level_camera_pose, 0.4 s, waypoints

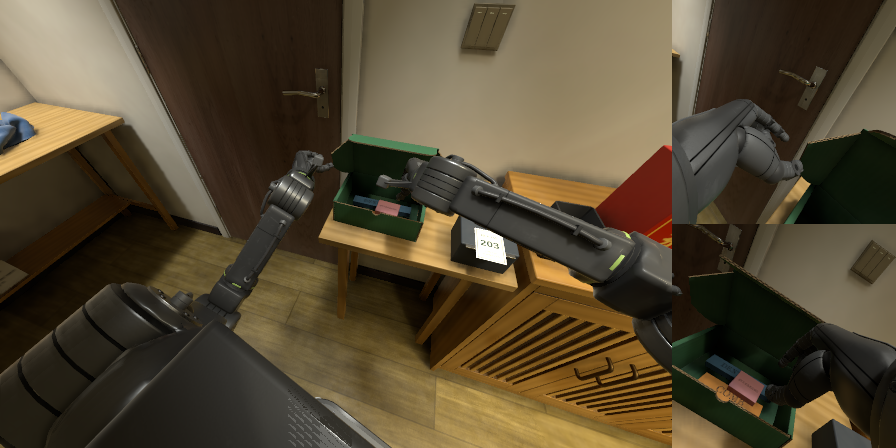R 148 350 434, -13 92 37, 30 -32 90, 17, tips 13 18 104, 13 57 105, 5 37 62, -9 34 55, -18 32 50. L -31 351 546, 66 37 66, 66 15 -74, 18, tips 13 -18 104, 13 -60 106, 6 -37 63, -8 -34 55, -18 -33 50. Base. Camera 508, 0 73 68, 100 0 0
R537587359487592537530468590017t500500500i500500500m500500500r500500500l500500500 L492588386566537566566515426018t500500500i500500500m500500500r500500500l500500500 B500500500

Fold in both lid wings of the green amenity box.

R559589356476570567566461564013t500503500i499500500m500500501l500500501 L492587387566536566566515426017t499498500
